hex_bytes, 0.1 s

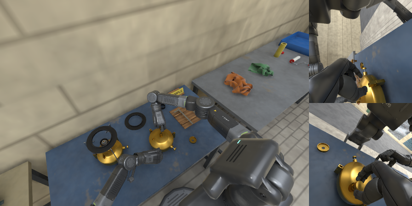R 6 829 537, 0 100 0, 27 0 -96, 22, tips 14 25 125, 24 61 125, 6 64 125, -10 43 56, -22 42 51. L -29 844 360, 21 70 68, -97 6 24, 14, tips 15 -27 124, 15 -67 125, 6 -44 75, -10 -41 66, -21 -39 60. Base. Camera 939, -4 74 67, 100 5 0

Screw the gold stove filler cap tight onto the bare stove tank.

8177F5819800800800EC7800800800800800800800800800800800800800800800800800800800800800DB1800800800800800800800800800800800800800800800800800800
